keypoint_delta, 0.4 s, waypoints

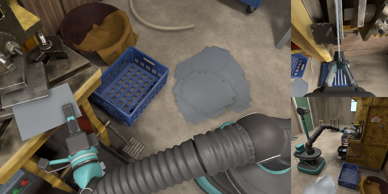R -185 587 262, -40 -2 92, 4 -100 0, 1. Camera 1332, 4 89 46, 100 -4 0

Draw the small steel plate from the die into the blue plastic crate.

R496500483507496502506505502
